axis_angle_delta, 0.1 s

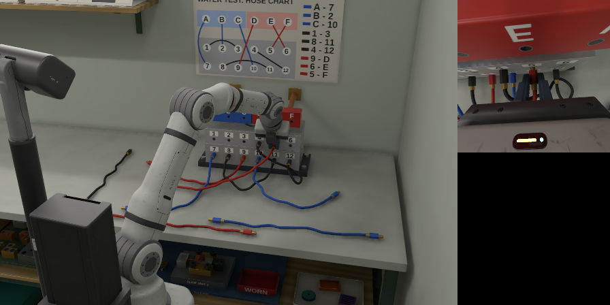R 738 -182 978, 51 6 -86, 11 -99 0, 15. Base. Camera -847 -581 1739, 85 30 -44, 33 -94 -1

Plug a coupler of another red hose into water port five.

position: 1.6 0.2 0.0; rotation: 0.09 -0.99 0.07 0.7; gripper: 0.0
